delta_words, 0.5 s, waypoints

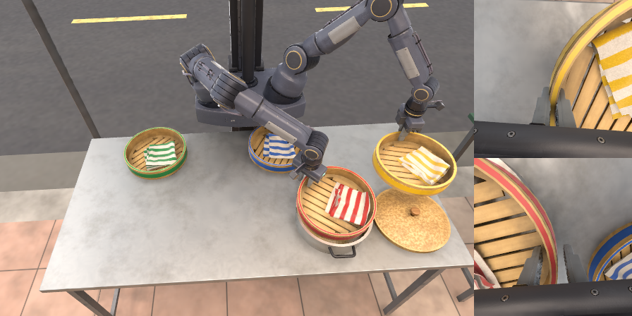R 229 939 695, 2 99 13, -74 -7 67, 28. L 610 884 860, 0 100 0, 0 0 -100, 6. Base. Camera 1796, -2 76 65, 100 2 0

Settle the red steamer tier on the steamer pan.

R right 1 away 1 tipaway 0 close 20 L up 1 tipnear 1 close 6 B500500500
